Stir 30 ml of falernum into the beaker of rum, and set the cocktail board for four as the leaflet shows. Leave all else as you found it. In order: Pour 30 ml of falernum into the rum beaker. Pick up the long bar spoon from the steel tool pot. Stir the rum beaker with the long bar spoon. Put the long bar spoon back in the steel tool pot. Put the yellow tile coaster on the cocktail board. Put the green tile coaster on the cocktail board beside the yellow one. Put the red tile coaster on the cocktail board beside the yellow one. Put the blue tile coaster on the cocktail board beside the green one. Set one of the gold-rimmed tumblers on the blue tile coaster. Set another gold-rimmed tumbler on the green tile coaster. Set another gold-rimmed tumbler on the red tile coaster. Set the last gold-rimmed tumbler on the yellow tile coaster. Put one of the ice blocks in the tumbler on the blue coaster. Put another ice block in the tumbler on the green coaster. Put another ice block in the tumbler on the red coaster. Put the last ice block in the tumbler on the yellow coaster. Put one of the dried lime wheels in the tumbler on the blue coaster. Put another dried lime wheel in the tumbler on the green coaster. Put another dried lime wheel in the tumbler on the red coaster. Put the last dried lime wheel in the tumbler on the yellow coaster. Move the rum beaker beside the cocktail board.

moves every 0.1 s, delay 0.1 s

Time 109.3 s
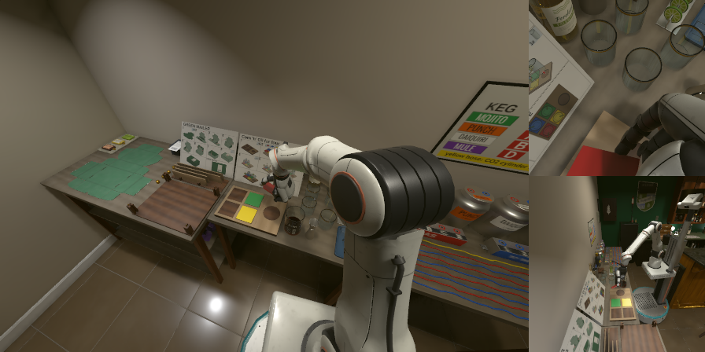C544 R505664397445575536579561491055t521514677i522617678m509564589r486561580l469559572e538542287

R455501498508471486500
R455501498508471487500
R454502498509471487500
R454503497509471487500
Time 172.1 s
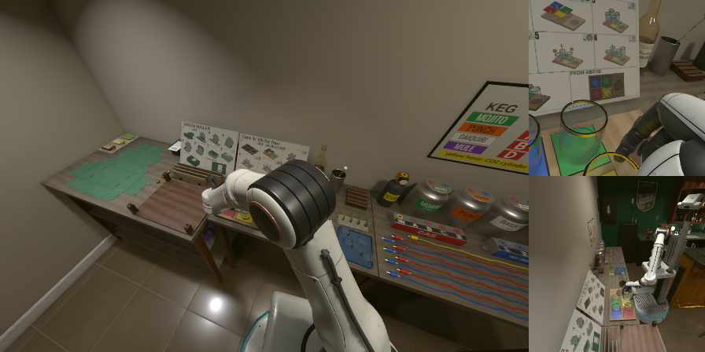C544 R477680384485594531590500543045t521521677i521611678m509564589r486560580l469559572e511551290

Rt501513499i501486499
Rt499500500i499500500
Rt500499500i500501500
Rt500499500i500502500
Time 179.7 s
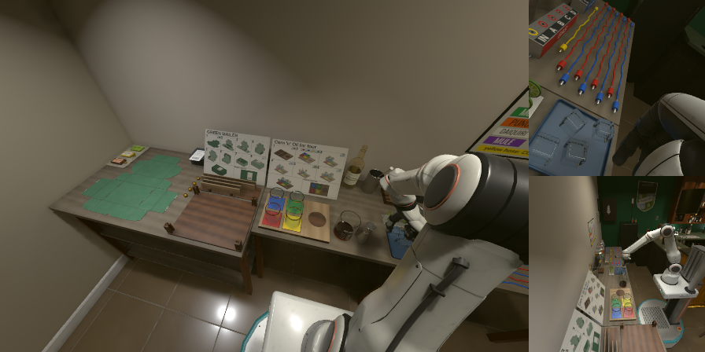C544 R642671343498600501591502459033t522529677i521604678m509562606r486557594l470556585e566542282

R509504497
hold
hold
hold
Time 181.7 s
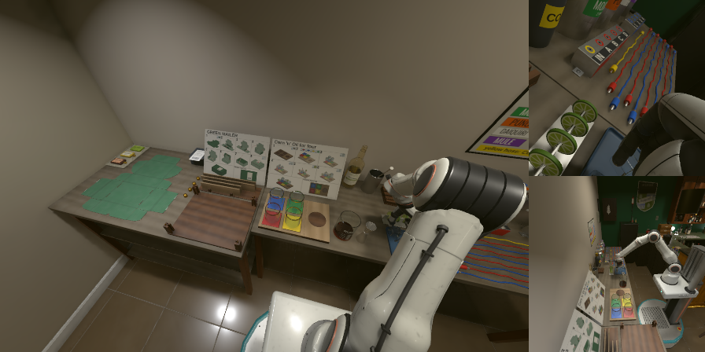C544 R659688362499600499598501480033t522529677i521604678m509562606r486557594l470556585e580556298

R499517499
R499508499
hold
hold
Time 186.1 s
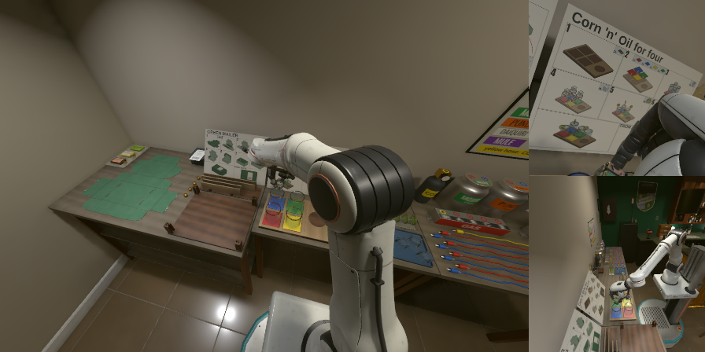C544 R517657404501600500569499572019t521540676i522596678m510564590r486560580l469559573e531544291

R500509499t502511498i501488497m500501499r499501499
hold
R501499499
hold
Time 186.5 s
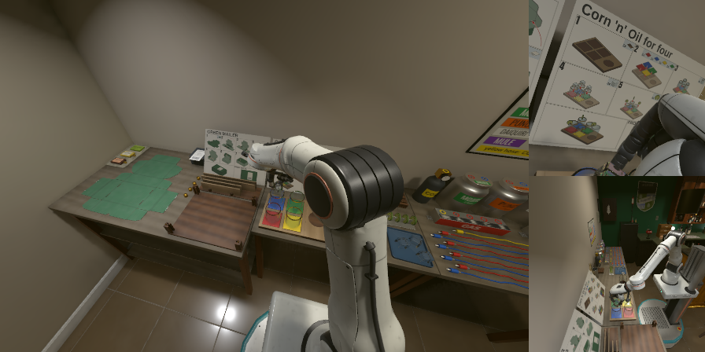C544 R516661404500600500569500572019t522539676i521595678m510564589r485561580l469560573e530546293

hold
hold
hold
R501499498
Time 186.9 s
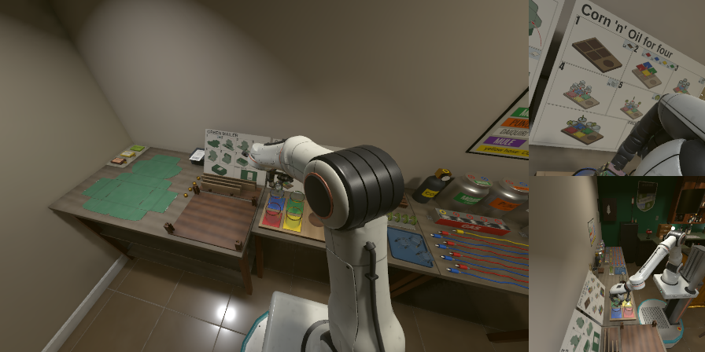C544 R516661404500600500569500572019t522539677i521595678m510565589r485561580l469560573e530546293

hold
hold
hold
R501505499
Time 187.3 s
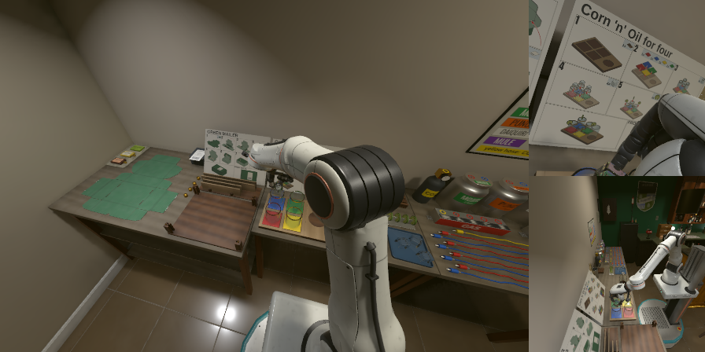C544 R516661404500600500569500572019t522539677i521595678m510565589r485561580l469560573e530546293

R501512500
R501518500
R501521499
R501519498
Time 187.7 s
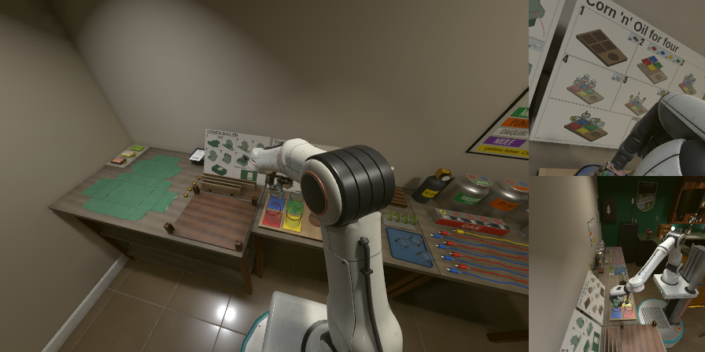C544 R517666404500600500569500572019t522539677i521595678m510565589r485561580l469560573e530547295

R501511499
R500504499
hold
hold
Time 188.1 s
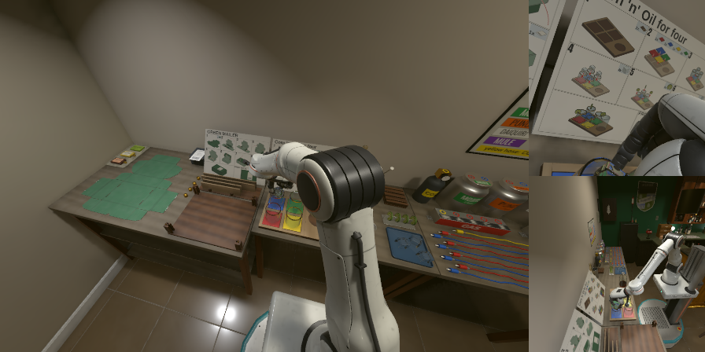C544 R517673404500600500569500572019t522539677i521595678m510565589r485561580l469560573e529549298

R501498499
Rt500512497
hold
Rt500506499i501494499
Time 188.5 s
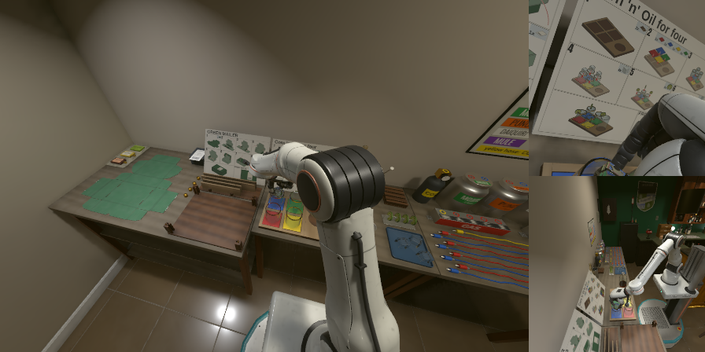C544 R517673404500600500569500572019t522539677i521595678m510565589r485561580l469560573e529549298

Rt501500500i500499500
Rt500499500i500501500
Rt500498500i500502500
Rt500497500i500502500m500500501r500500501l500500501
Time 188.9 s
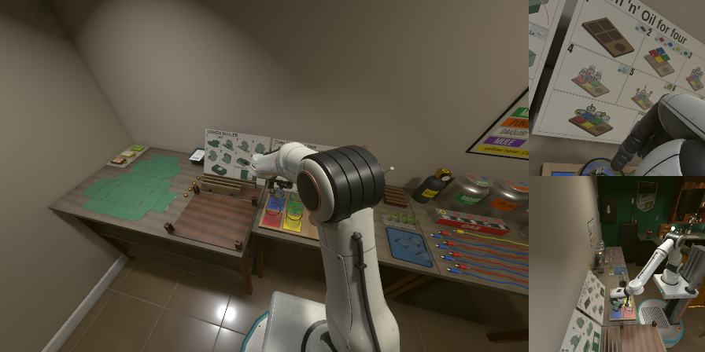C544 R517673404500600500569500572021t522538677i521596678m510565589r485561580l469560573e529549298

Rt500491500i500508500m500499507r500499502l500500504
Rt499492500m499499508r500497509l501497507
Rm499499508r500498506l502495506
Rm499500508r501496506l501497506
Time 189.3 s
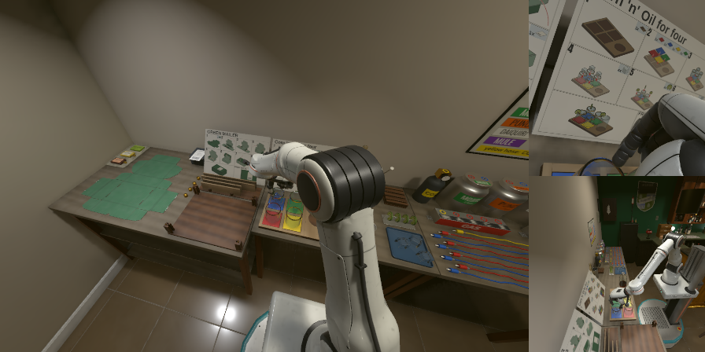C544 R517672404500600500569500572032t522530677i521603678m509563596r486558585l469558578e529549298

Rm500499507r501498505l501498504
R501494499m500500503
R501484499m500500503r500500503l501500502
R508474497500505500500m500500502r499501502l500501502
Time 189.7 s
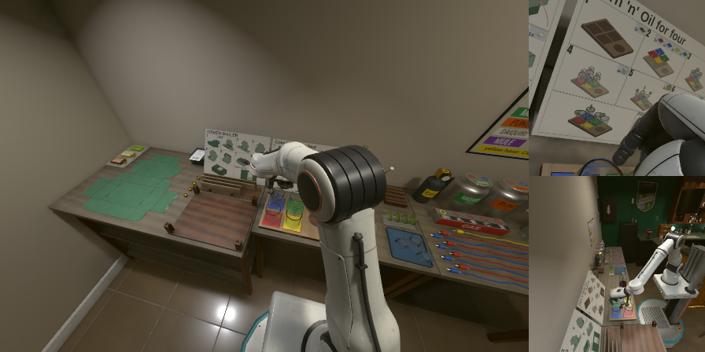C544 R517671404500600500569500572033t521529677i521605678m509563602r487556591l470555583e529549297

R520468494500513501500r499501502
R536474491499521502500m500499502
R553487486497528502500
R564500484496531500500m500500501r500500501
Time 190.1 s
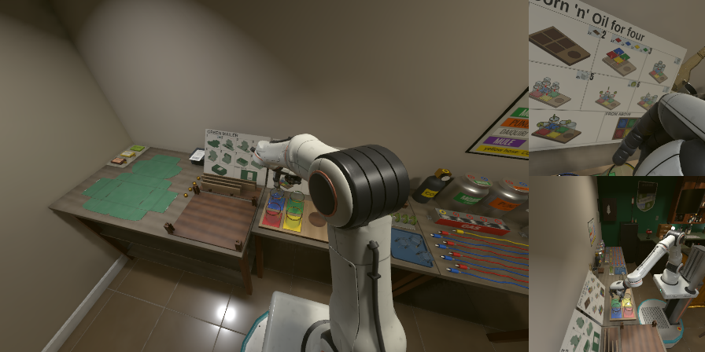C544 R525660402499600500581501559033t521529677i521605678m509562604r486557593l469556585e532546293

R566506483495530499500
R565509483495529499500
R566509482495529499500
R567510481495529498500
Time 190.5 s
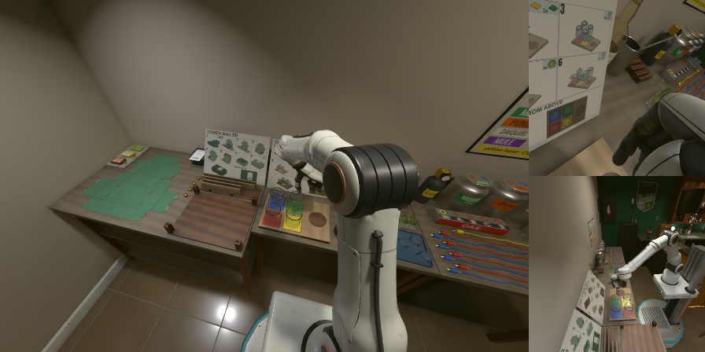C544 R555662395496600495599504512033t521529677i521605678m509562605r486557594l469556585e539547298

R566509481496528497500
R565510480497528497500
R565510479497529497500
R565511478498529497500
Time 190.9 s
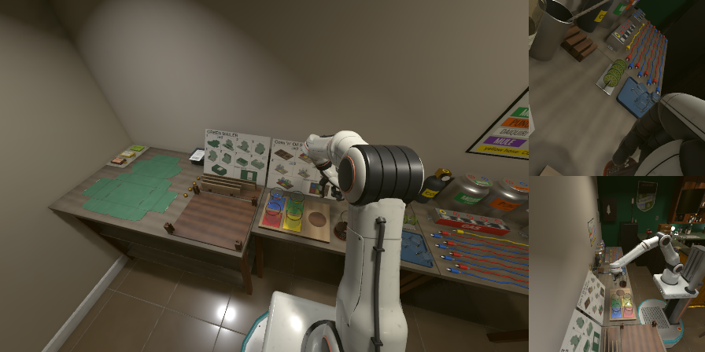C544 R580666388495600492597503475033t521529677i521605678m509562605r486557594l469556585e548552305

R564511476498529497500
R563510474499530498500
R563510472499532498500
R561511471499531497500
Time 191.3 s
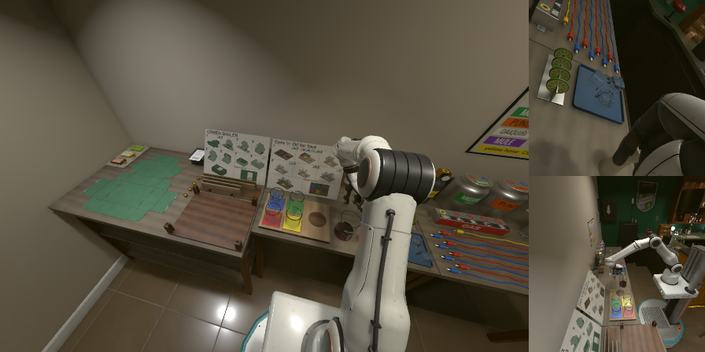C544 R610671378494600493572500431033t521529677i521605678m509562605r486557594l469556585e561559311

R561511469500531496500
R559510469501531497500
R559509469501531497500
R555509470501528496500
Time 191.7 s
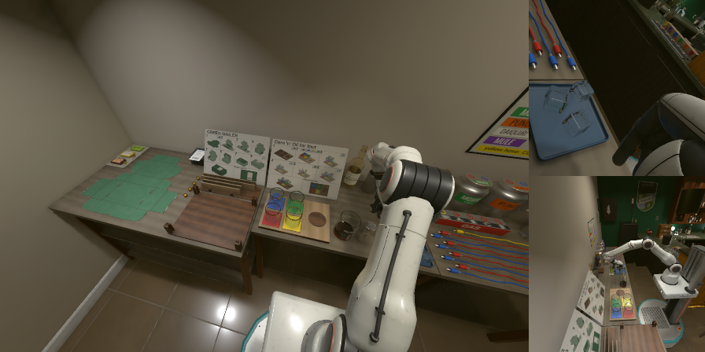C544 R636675365495600496532498405033t521529677i521605678m509562605r486557594l469556585e578569314

R550509472502525496500
R537506478502519496500
R526503485501513497500
R513501492501506498500
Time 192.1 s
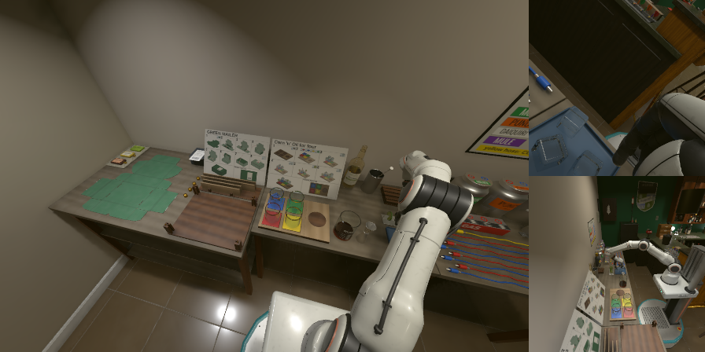C544 R656679355499600500498500400033t521529677i521605678m509562605r486557594l469556585e593579312

R504500496500502499500
R500499499
hold
hold
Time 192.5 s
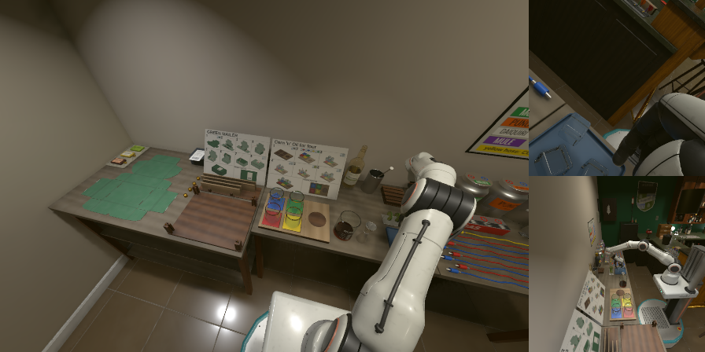C544 R659679354500600500494500400033t521529677i521605678m509562605r486557594l469556585e596581311

hold
hold
R497498500
hold
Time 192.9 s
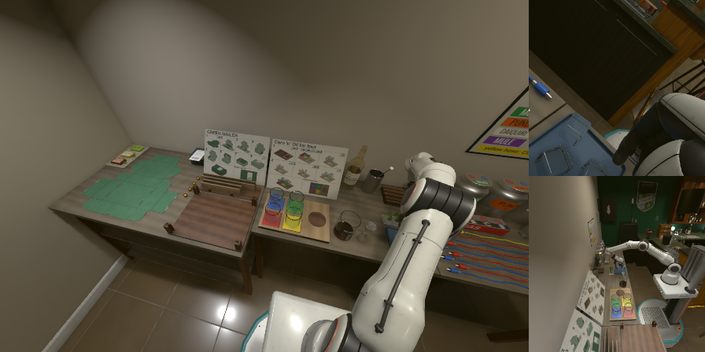C544 R659679354500600500494500400033t521529677i521605678m509562605r486557594l469556585e595581311

hold
hold
R500506492
R501514485500499500500
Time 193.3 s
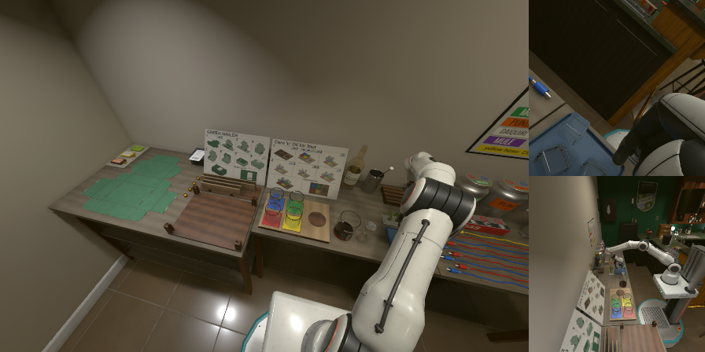C544 R658679354500600500494500400033t521529677i521605678m509562605r486557594l469556585e595580311

R502525481
R502530483501499500500
R501528488
R500518495
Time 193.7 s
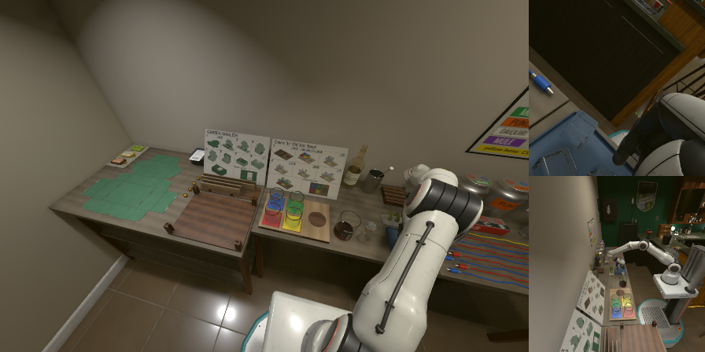C544 R659689348500600500495500400033t521529677i521605678m509562605r486557594l469556585e597580310

R499508499
hold
hold
R499499499
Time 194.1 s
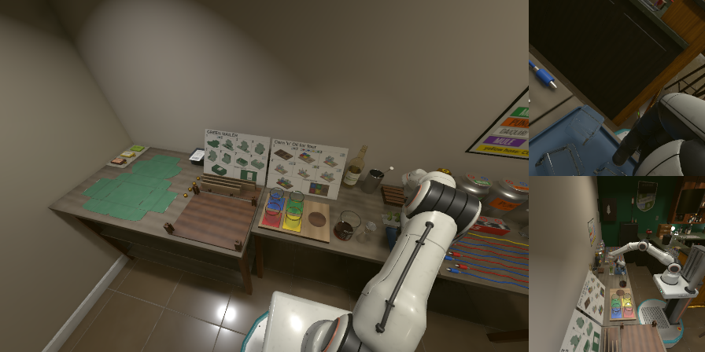C544 R660695347500600500496500400033t521529677i521605678m509562605r486557594l469556585e598582310

hold
hold
Rt500505500i500495500
hold
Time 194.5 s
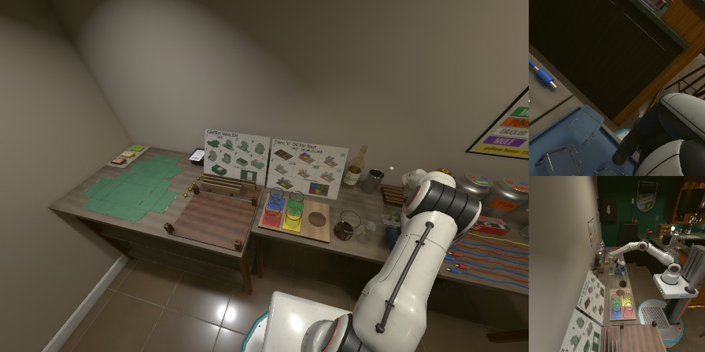C544 R660695347500600500496500400033t521529677i521605678m509562605r486557594l469556585e597581310

Rt500505500i500495500
Rt500504500i500495500
Rt500504500i500495500
Rt500504500i500495500
